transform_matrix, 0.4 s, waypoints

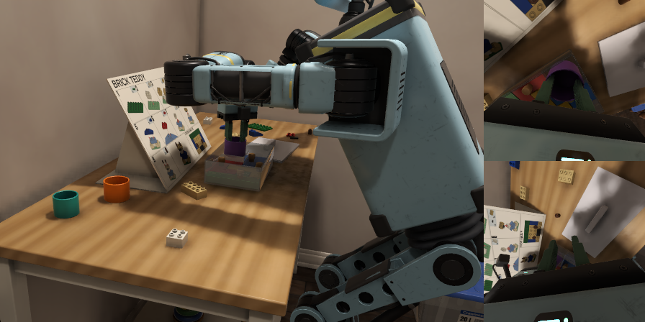R 424 -172 178, 43 12 -90, -60 -70 -38, 29. L 440 -9 72, 0 0 -100, -50 -86 0, 38. Base. Camera -87 1013 395, 42 -85 -32, -89 -46 7
right matrix: 0.674 -0.602 0.429 0.424 -0.703 -0.701 0.121 -0.172 0.228 -0.383 -0.895 0.178; gripper: 0.029
left matrix: 0.863 -0.504 0.002 0.440 -0.504 -0.863 0.002 -0.009 0.001 -0.002 -1.000 0.072; gripper: 0.038
base: 0.000 0.000 0.000

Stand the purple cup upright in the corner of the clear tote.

left matrix: 0.863 -0.504 0.002 0.440 -0.504 -0.863 0.001 -0.009 0.001 -0.002 -1.000 0.062; gripper: 0.042
